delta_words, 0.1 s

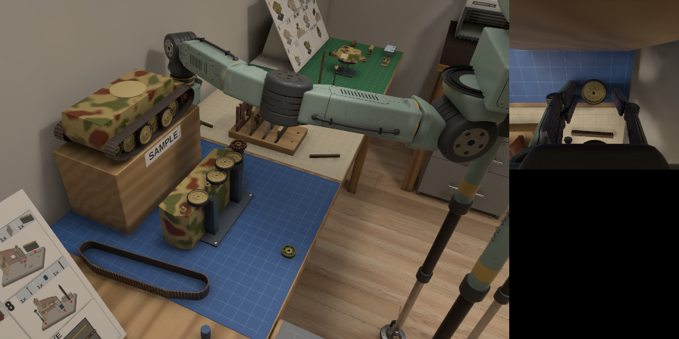R -175 647 966, -4 100 -8, -90 -1 43, 60. Base. Camera 667, 3 63 78, 100 -4 0

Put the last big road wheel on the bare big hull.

R right 0 close 40 B500500500
